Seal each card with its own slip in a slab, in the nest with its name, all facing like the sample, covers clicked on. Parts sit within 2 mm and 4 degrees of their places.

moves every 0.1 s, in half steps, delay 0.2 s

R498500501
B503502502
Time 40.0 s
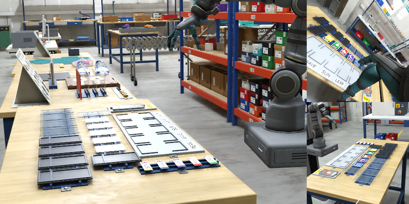C511 R527535661500600500400500492081t513490603i518589604m503590605e624500635

B511509506
B522518511
B532527516
B541534521
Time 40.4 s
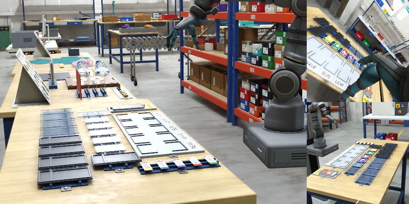C511 R525535659500600500400500491081t513490603i518589604m503590605e622500634

B547539525
B550542526
B549542526
B547540525
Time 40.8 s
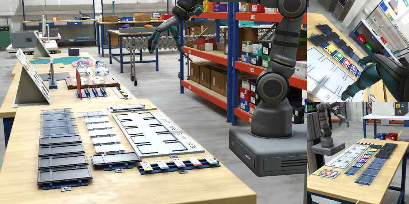C511 R508535636500600500401500485081t513490603i518589604m503590605e608500620

B543536523
B536530519
B526522513
B515512508
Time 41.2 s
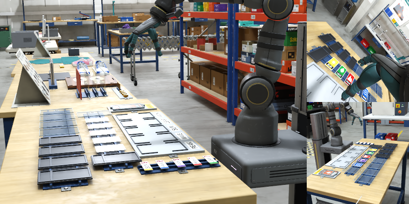C511 R491535610500600501402500478081t513490603i518589604m503590605e592500601

hold
hold
hold
hold
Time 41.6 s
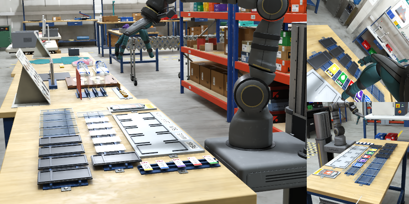C511 R486535603500600501403500476081t513490603i518589604m503590605e586500593

hold
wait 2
R497500500
R490504495503494497500
R478512484507484496500
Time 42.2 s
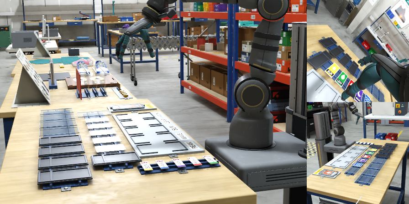C511 R487535603500600500403500476081t513490603i518589604m503590605e586500593

R461526467513470494500
R446540449518456490500
R433554431522442489500
R425570414521430487500
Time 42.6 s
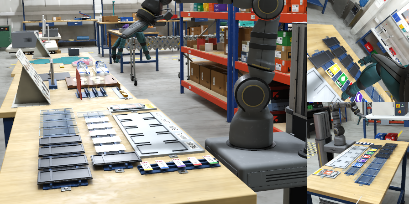C511 R483538600502600506406504465081t513490603i518589604m503590605e582499594

R422584398518420490500
R425596383512412490500e374520501
R431604372505406493500e371532503
R442608365496406495500e371544506
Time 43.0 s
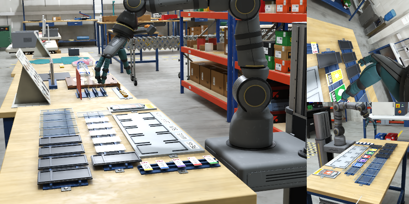C511 R470550585504598520430517431081t513490603i518589604m503590605e565499595

R454606365487410498500e379554504
R468600369482416500500e389560501
R477588379479426503500e404564499
R486576393477438504500
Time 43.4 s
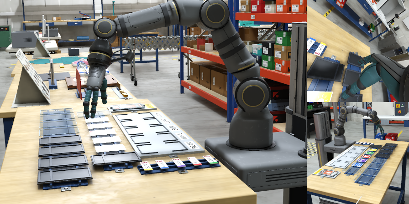C511 R460569561497598518478517404081t513490603i518589604m503590605e542506595

R492560412477450504500
R496544435479464503500
R499528456484476503500
R500514479491488502500
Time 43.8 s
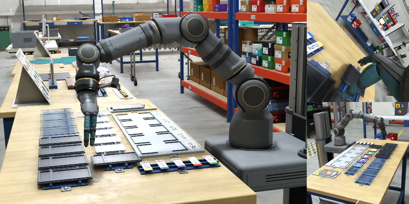C511 R457582542491600503515504401081t513490603i518589604m503590605e527517594

R501506492
hold
hold
hold
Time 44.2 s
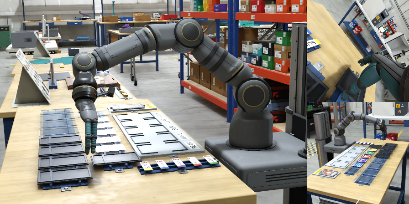C511 R457585538490599497523499403081t513490603i518589604m503590605e523521594

hold
R500498503
hold
R500498503
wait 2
R493488498
R482478494
R460480484
R442494476497500500500
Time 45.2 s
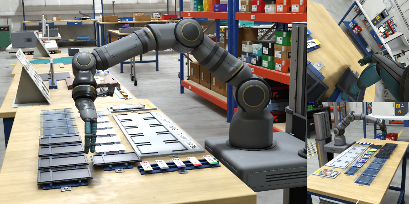C511 R457584538490599497523499403081t513490603i518589604m503590605e523521594

R431526470
R433554468
R451572477
R467570486
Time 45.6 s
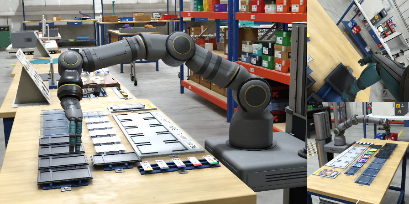C511 R447585534490599496523498403081t513490603i518589604m503590605e517530589

R485556495
R493542498
R497524500
hold
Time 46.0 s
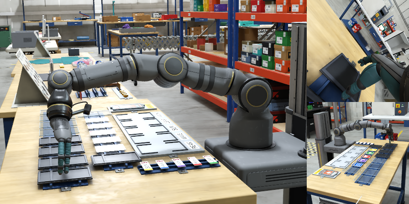C511 R442597531490599496523498403081t513490603i518589604m503590605e511545584

hold
hold
R501510502
R501520502
R501524502
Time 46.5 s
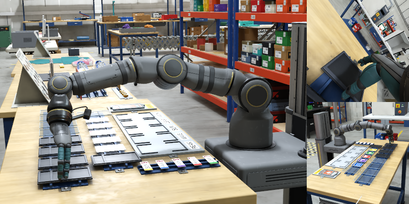C511 R441599531490599496523498403081t513490603i518589604m503590605e510546584

R498518501
R500510500
hold
hold
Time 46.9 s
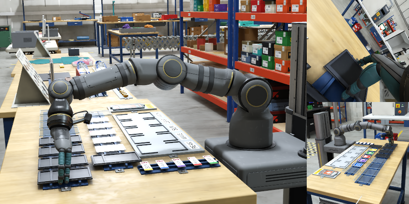C511 R441602531490599496523498403081t513490603i518589604m503590605e510546584

Rt500502501i500498501m500497500
Rt500505501i500495501m500495500
Rm500495500
Rt500504501i500496501m500495500
Rt500502500i500501500m500499500
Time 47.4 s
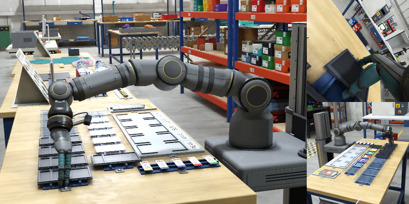C511 R441603531490599496523498403081t513491604i518587605m503587605e510547584

Rt500507502i500496501m500499500
hold
hold
hold
Rt500506501
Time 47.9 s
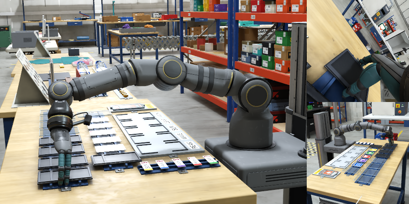C511 R441603531490599496523498403080t513493604i518585605m503585605e510547584

hold
hold
R498494501
R501486504
R509476511
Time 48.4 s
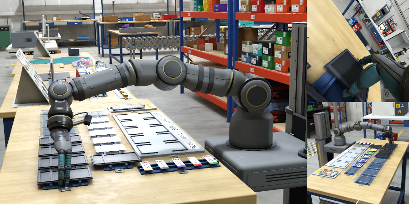C511 R441603531490599496523498403080t513493604i518585605m503586605e510547584

R522468523
R543466540500500503500
R560470557
R576476572500500503500
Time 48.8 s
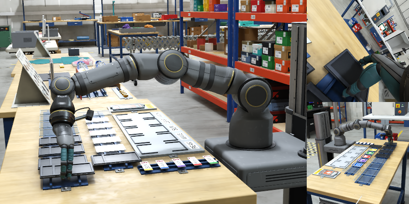C511 R443599533490599496523498403080t513493604i518585605m503586605e511543586

R586482581500500503500
R590488586500500503500
R592492585500498503500
R592494585500498503500
